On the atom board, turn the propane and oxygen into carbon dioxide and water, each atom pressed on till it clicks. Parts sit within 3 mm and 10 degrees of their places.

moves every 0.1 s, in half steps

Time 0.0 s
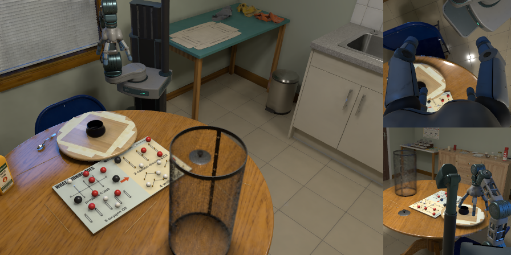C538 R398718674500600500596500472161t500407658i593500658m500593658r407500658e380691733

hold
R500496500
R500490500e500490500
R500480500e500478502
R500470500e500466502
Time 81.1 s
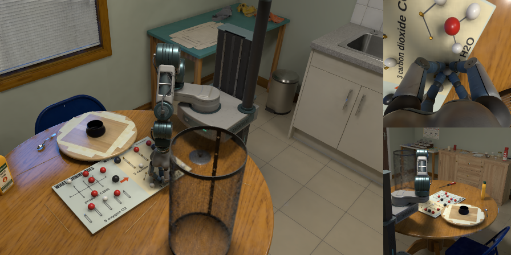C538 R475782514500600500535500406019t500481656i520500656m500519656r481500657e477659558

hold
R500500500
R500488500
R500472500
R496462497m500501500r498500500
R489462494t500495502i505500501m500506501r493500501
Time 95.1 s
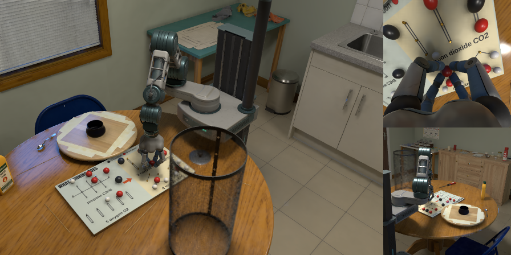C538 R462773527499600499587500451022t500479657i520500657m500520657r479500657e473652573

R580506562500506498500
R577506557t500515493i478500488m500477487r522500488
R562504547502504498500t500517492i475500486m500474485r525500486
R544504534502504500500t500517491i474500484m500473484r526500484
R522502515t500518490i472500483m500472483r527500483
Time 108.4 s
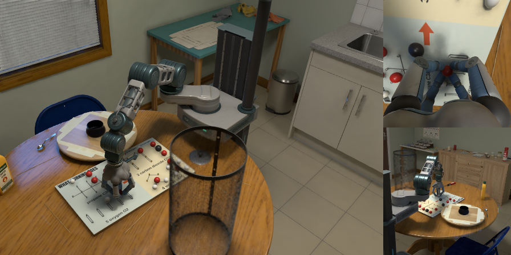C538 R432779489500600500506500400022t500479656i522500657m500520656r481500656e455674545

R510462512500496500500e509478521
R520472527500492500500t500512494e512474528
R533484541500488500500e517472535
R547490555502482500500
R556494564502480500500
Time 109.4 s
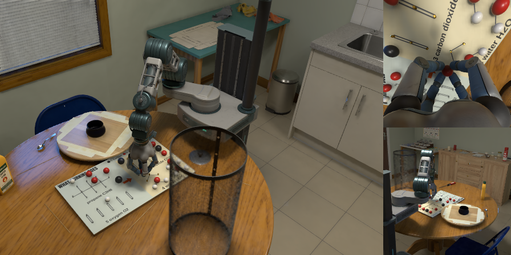C538 R455773516500600500534500406021t500479656i522500657m500519656r481500656e468657566

R531508537500488500500i473500485m501474485r525500486
R516504518
R505500505502498498500
Rm501474485
R500502500
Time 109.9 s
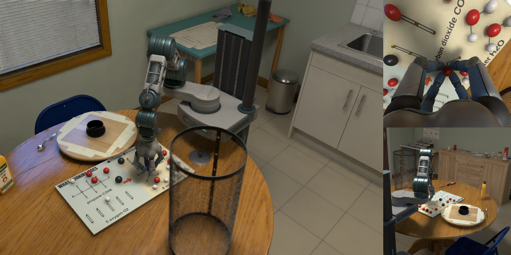C538 R459774521500600500540500408021t500479656i522500657m500519656r481500656e470655568

R500504500t500521488i466500478m501468478r531500479
R500516500t500532478i452500460m501454460r545500461e500514498
R498528498t500536473i448500452m500450452r549500453
R498528500i448500451m501450452r549500453
R500524498
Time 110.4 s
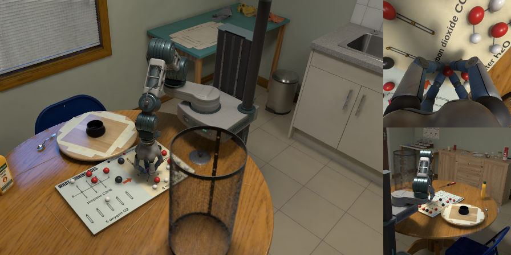C538 R459778521500600500540500408020t500480656i521500657m500519656r482500656e470659566

R500522500i448500450m501450451
R500520500m501450451
R500522500
R500526500
R500526500500500500500t500536473i449500451r549500452
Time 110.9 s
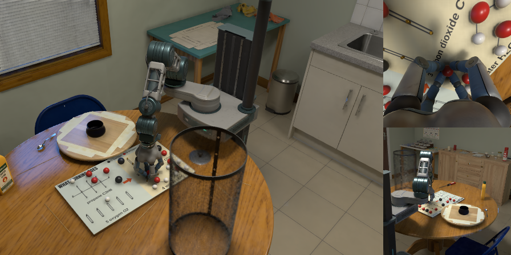C538 R459782521500600500540500408019t500480655i521500656m500518656r483500656e469661564

R498524502
R498512502
R498502502
R498498500
R498496500
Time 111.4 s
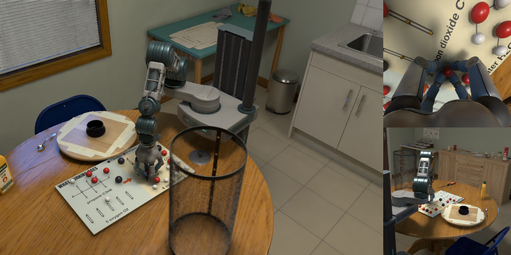C538 R459782521500600500540500408019t500480655i521500656m500518656r483500656e469660565

R500494500
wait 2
Rt500520489i469500480m500470480r530500480
Rt500499500i501500500m500499500r501500500
Rt500498500i502500500m500502500r498500500
Rt500498500i502500500m500502500r498500500
Rm500501499r499500499
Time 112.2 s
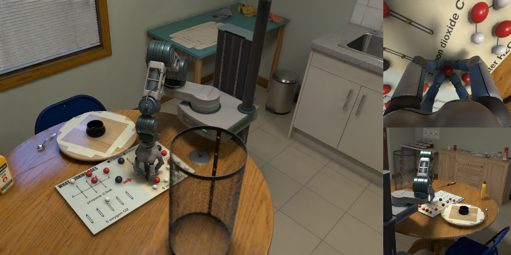C538 R459781521500600500540500408026t500477656i525500657m500521657r480500656e470660565

R500500502
R500494502
R500482502i499500499
R496470499t500501499
R490464499t500499500m500503501r497500501
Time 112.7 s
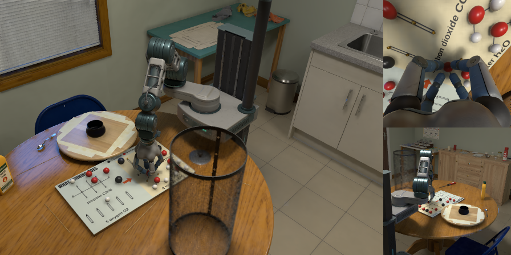C538 R459777521500600500540500408025t500477655i524500656m500521656r480500656e470658567

R474470498t500499501i501500501r496500501
R456482496500502500500t500498501m500503501r496500501
R434490495t500498501m500502501r497500501
R416492492500504500500i501500501m500502501r498500501
R406494493t500499501
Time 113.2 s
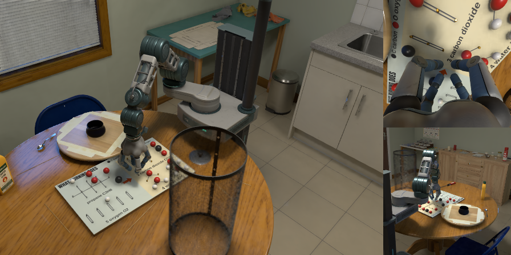C538 R442772520500600500537500407031t500475657i525500657m500525657r475500657e463657569

R404496493500504500500e454524498
R404498491e454526496
R402500492500504502500e454528494
R402502490500504502500
R404504493500504502500
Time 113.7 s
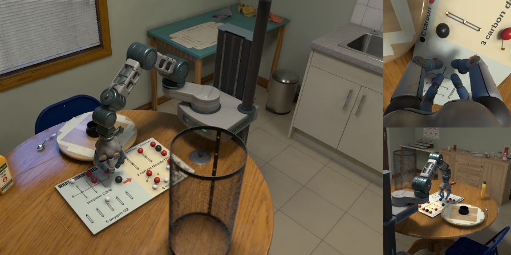C538 R416772518500600500535500406032t500475657i526500658m500525658r475500657e451664567

R404506493500504502500
R404508491500504500500
R416508492500504500500
R436506495
R462502497
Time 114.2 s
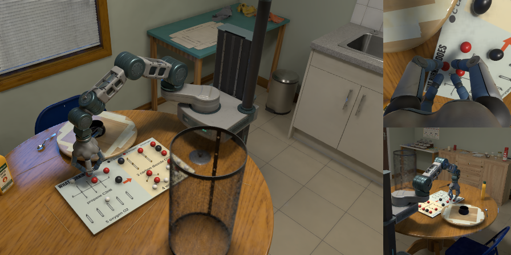C538 R395774516501600500532500405032t500475657i526500658m500525658r475500657e438674563

R484500498
hold
hold
hold
R500516500
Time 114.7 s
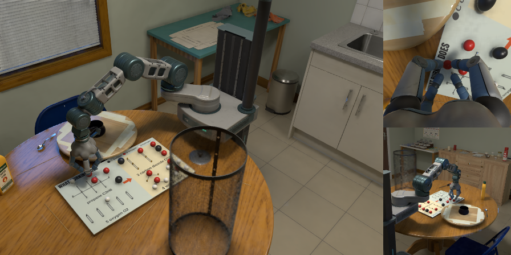C538 R394774516500600500532500405032t500475657i526500658m500525658r475500657e438675562

R500532500
R500536500
R500528500t500505500i494500500m500495500r505500500
R500518500
R500510500t500505500m500495500r505500500
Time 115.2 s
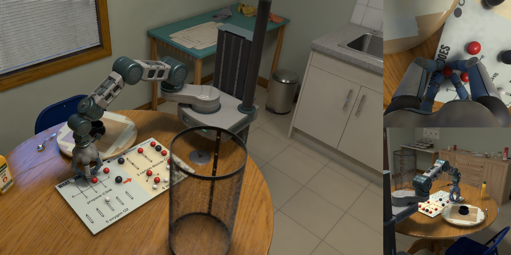C538 R394781516500600500532500405025t500478658i522500658m500522658r478500658e436678561

Rt500501499i498500499m500499499r501500499
Rt500507496i488500494m500488494r512500494
Rt500514492i477500487m500477487r522500487
R500498498t500518490i471500482m500471483r528500483
R500486498i472500483
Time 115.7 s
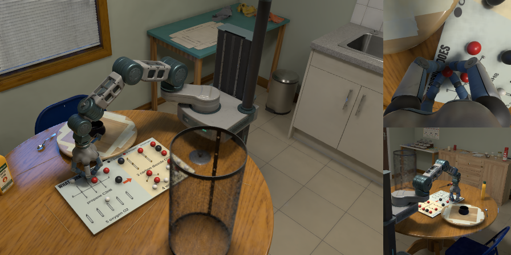C538 R394781516500600500532500405021t500480656i520500657m500520657r480500656e436679561

R502472500e507490511
R507462505m500473484
R515462508
R535474513
R555486522
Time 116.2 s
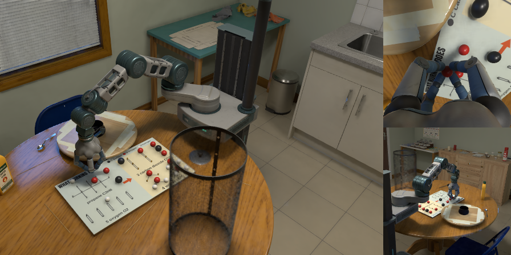C538 R400773518500600500532500405021t500481656i520500657m500520657r480500656e440673564

R576492533
R589494539
R597494540
R597496540
R597498540e552466536
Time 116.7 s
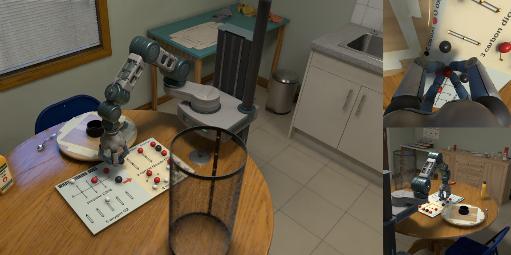C538 R424772528499600500532500405021t500481656i520500657m500520657r480500656e453660573

R597500542
R597502542
R595506540
R595508540
R593508539
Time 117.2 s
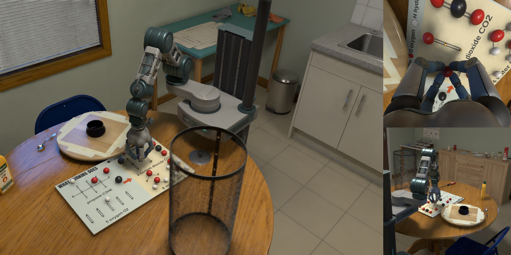C538 R450773539499600500532500405021t500481656i520500657m500520657r480500656e466652580

R576506531
R552504521e528496516
R525502512e514500512
R509500505e504502503
Re498498498
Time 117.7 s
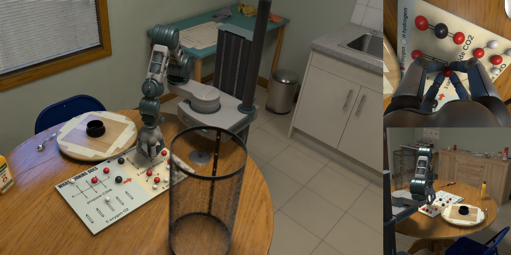C538 R460774543500600500532500405021t500481656i520500657m500520657r480500656e473650583

hold
hold
R500518500t500520489i467500478m500467478r532500479
R500534498t500531479i453500460m500453460r546500461
R500534498t500535475i449500452m500449452r550500453
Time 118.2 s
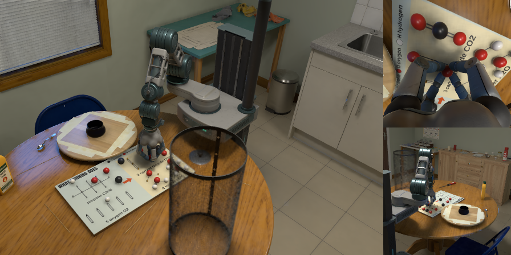C538 R460779542500600500532500405020t500481655i519500656m500519656r481500656e472652580

R500524500t500535474i449500451m500449451r550500452
R500520500
R498522500
R498522500
R498528500
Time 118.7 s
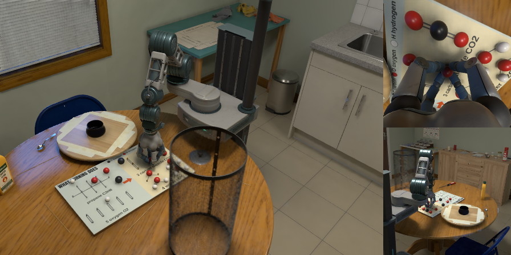C538 R460782543500600500532500405019t500481655i519500656m500519656r481500656e471655577

R498530500
R498526500
R498516500
R498504500
R498500500
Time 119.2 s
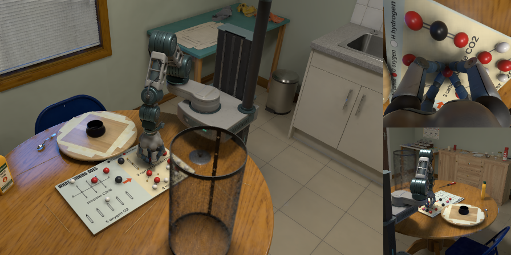C538 R460782543500600500532500405019t500481655i519500656m500519656r481500656e471655578

R498498500
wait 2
Rt500520489i469500480m500469480r530500480
Rt500501500i500500501m500501500r499500500
Rt500498500i502500500m500502500r498500500
Rt500497500i503500500m500502500r497500500
Ri501500499
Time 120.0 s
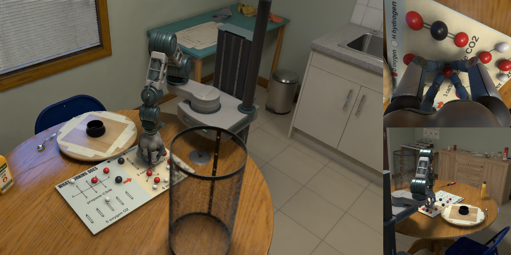C538 R460782543500600500532500405026t500478656i523500657m500522657r478500656e471654578

hold
R500492500m500500499
R500478500i499500499
R498468498t500501500
R493464495t500500501i501500500m500502500r499500500
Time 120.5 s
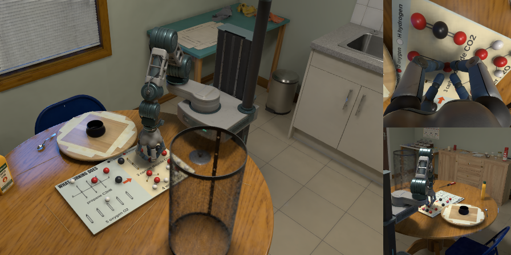C538 R459777542500600500532500405026t500478656i522500656m500522656r477500656e471652580

R478470487500496500500t500497501i504500501m500504501r497500501
R459480474500490500500t500496501i505500501m500504501r496500501
R441490463500486500500t500496501m500503501e472516486
R426494453500484500500m500502501r497500501e465524479
R418494448500482500500e458526472
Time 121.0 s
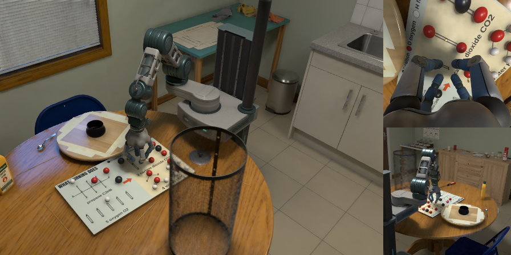C538 R447772535500600500541500409034t500474657i527500657m500526657r474500657e466653579

R415496446500482500500t500499500e454526465
R415498446500482502500m500501500e458532468
R415500446500482502500
R416502448500482502500
R417506446498482502500
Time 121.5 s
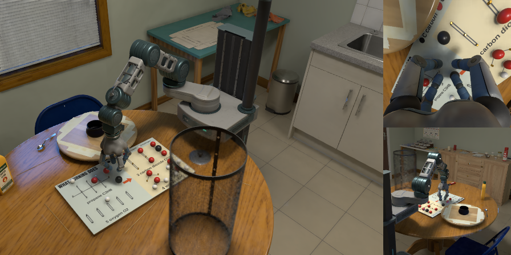C538 R422772519500600501557500418036t500473657i527500657m500527657r473500657e453662569

R417506446498482502500
R415506446500482500500
R426508451500484500500
R445508464500488502500
R467502479497492504500
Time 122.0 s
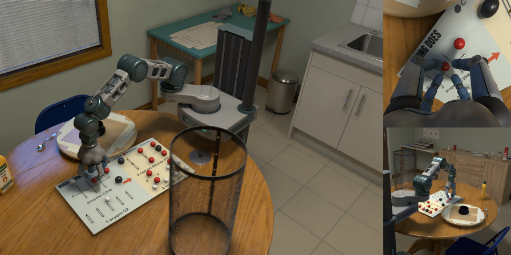C538 R403774507501600500568500427036t500473657i527500657m500527657r473500657e442674558

R485500492
hold
R500500500
hold
hold
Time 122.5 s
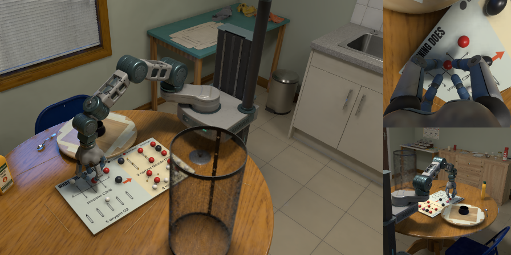C538 R402774507500600500569500427036t500473657i527500657m500527657r473500657e441674557

R500514500
R500530500
R500534500
R500530500t500504500i496500500m500495500r505500500
R500518500500500500500m500491500
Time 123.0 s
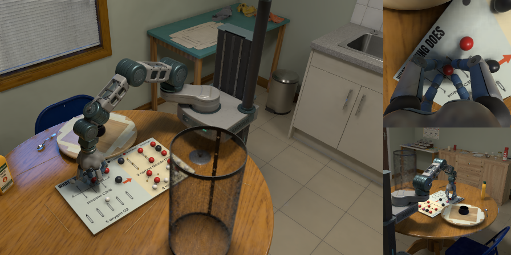C538 R402781507500600500569500427032t500474657i526500657m500526657r474500657e440678556

R500510500t500504500i496500500m500496500r505500500
Rt500504500i496500500m500495500r505500500
Rt500504500i496500500m500496500r505500500
R500500500t500499500i496500500m500499500
R500498500t500506497i490500495m500490495r510500495
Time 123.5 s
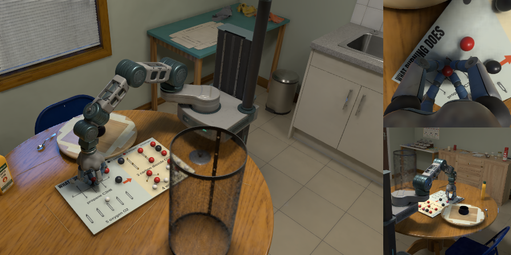C538 R402781507500600500569500427025t500477658i522500658m500521658r479500658e440678555

R500486500t500514493i479500489m500479488r520500488e503502508
R502472500t500520489i471500482m500471482r528500482e505492509
R508464503500502500500t500518490
R515464508500504500500
R534472519500510500500t500517491i473500484
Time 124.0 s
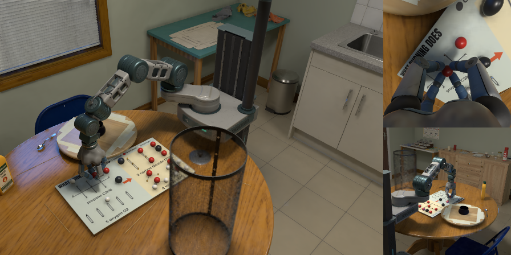C538 R404774508499600499567500426021t500480656i521500657m500519657r481500657e442674558

R554484530500516498500
R575490539500520498500
R588492547500524500500
R596496552500528500500
R596502552502528498500
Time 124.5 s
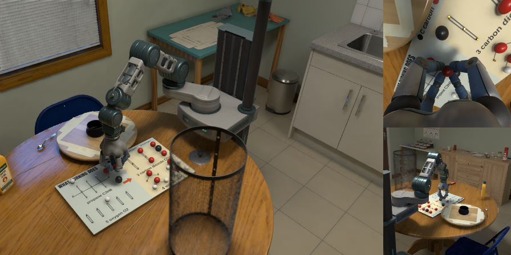C538 R424772518499600499552500414021t500480656i521500657m500519657r481500657e453662567

R594506550502526498500e548472535
R590508547500526498500
R575508541500522498500
R553508528500514498500
R527504512500508498500
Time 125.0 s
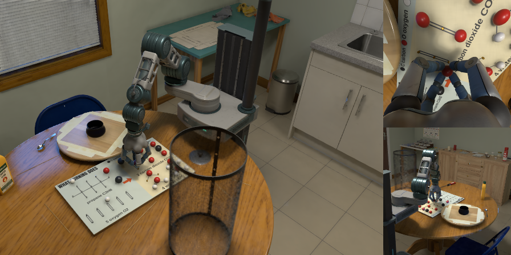C538 R446774529500600500532500405021t500480656i521500657m500519657r481500657e464656574

hold
R500500500
hold
R500502500t500521488i467500478m500467478r532500478
R498516500t500532478i453500459m500454459r546500460
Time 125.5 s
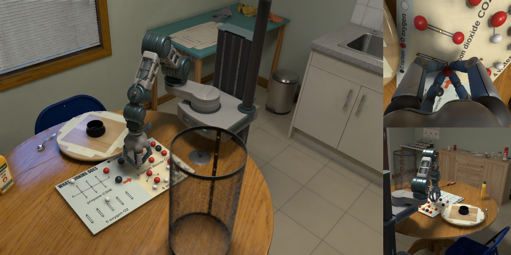C538 R446774530500600500531500405020t500480656i520500657m500519656r481500656e465655575

R498530500t500536473i449500451m500450451r550500452
R500530500m500450451
R500522500r550500452
R500520500t500535474
R500522500
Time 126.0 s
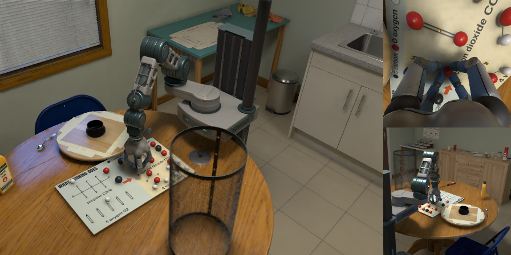C538 R446781529500600500531500405019t500480655i520500656m500518656r482500656e463659571

R498524500
R498526502
R498528502
R498524502
R498512500
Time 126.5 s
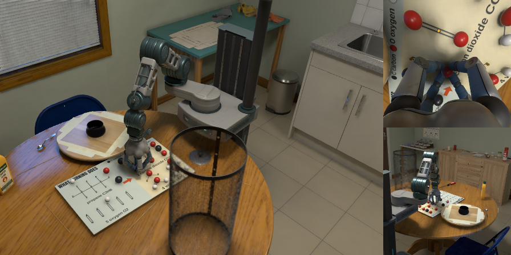C538 R446782529500600499531499405019t500480655i520500656m500518656r482500656e463660570

R498502500
R498498500
R498496500
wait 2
Rt500520489i470500481m500470480r530500480
Rt500501500i500500501m500501500r500500499
R498496500t500498500i502500500m500502500r498500500
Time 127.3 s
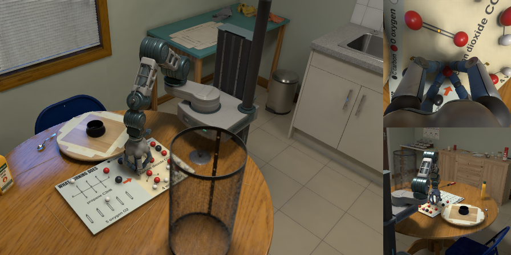C538 R446782529501600500531499405022t500479656i521500657m500520656r480500657e463659571

Rt500497500i502500500m500502500r497500500
Ri501500499
hold
R500492500
R500480500t500501500i499500499
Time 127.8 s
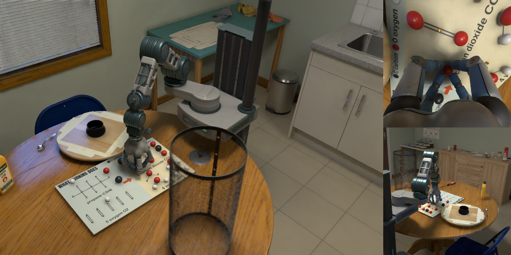C538 R446780529500600500531500405026t500477656i524500657m500522656r478500656e463659571

R498470498
R495466495t500499500i501500500m500503500r497500500
R486468484t500494501i505500501m500507501r493500501e499496506
R476478472i506500501m500507501r493500501e492504497
R463488458t500495501m500506501e482514481
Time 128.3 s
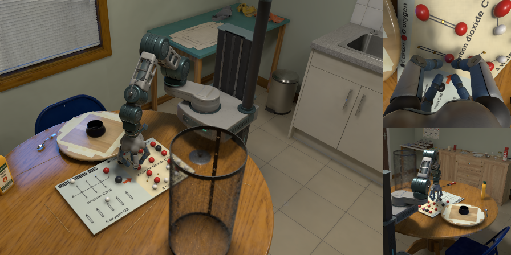C538 R442772525500600500531500405036t500472657i527500657m500527657r472500657e463656573

R455494447i503500501e476524470
R452500443e473528462
R450506442r499500500
R457510449
R467508461
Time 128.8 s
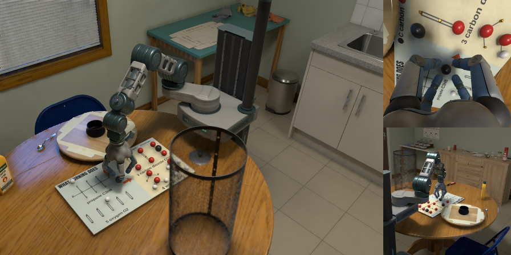C538 R430773511501600500531500405040t500471657i529500658m500530657r470500658e456664563

R479506477
hold
R498500498
hold
hold
hold
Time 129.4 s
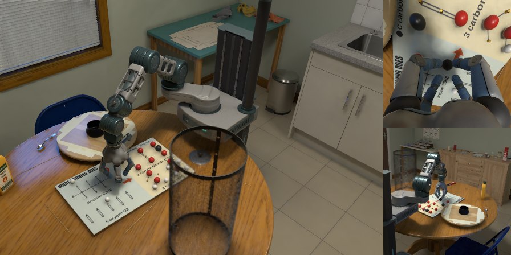C538 R428774509500600500531500405040t500471657i529500658m500530657r470500658e454666560

R500514500
R500528500
R500534500
R500530500t500504500i495500500m500495500r505500500
R500518500
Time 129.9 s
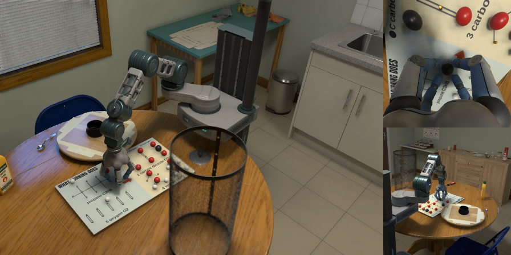C538 R428780509500600500531500405039t500471657i529500658m500529657r471500658e453669558

R500508500t500504500i495500500m500495500r505500500
R500504500t500504500i495500500m500495500r505500500
Rt500504500i495500500m500495500r505500500
R500500500t500504500
R500498500t500503498i493500497m500494497r507500497
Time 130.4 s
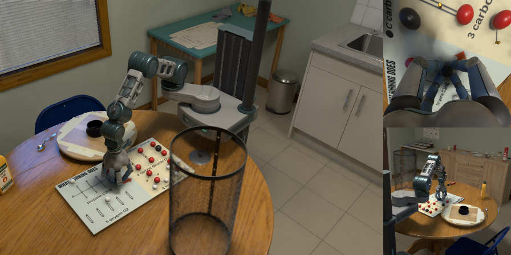C538 R428781509500600500531500405028t500477658i523500658m500523658r477500658e453669558

R500488502t500510495i482500491m500482491r518500491
R500474502t500517490i472500483m500472483r528500483
R503464507t500518490i471500482m500472482r529500482
R510464514500502500500t500517491m500472483r528500483
R520474533500506500500i472500483
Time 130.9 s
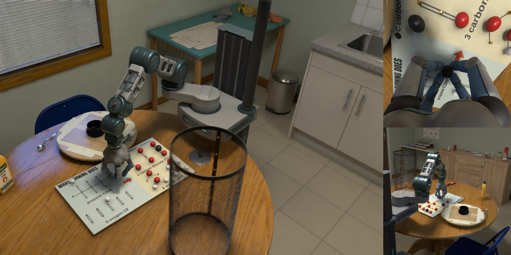C538 R429775510500600500531500405024t500478656i521500657m500521657r478500657e455665561

R529484553500510500500m500473484
R541490570500512500500e527466554
R551492584502514500500e534466561
R554496592502516498500e533468563
R552500592500516498500
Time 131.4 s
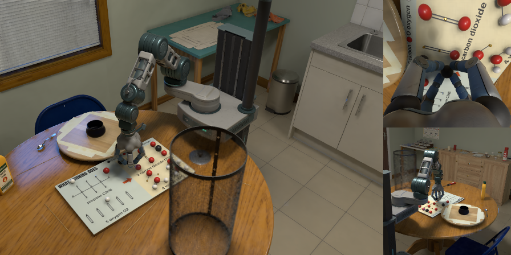C538 R440772529499600500519500402024t500478656i521500657m500521657r478500657e462656576

R552506590500516498500
R552510586500516500500
R541508570502514500500
R527506550502510498500
R515504524
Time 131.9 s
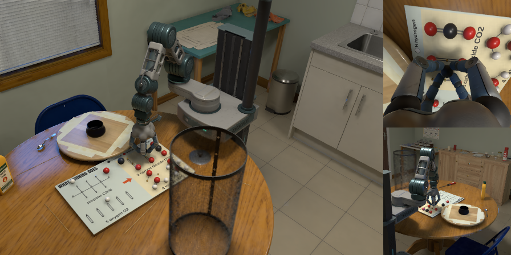C538 R452774549499600500506500400024t500478656i521500657m500521657r479500657e469649587

R505502507
hold
hold
hold
R500514500t500520489i466500478m500467479r533500478
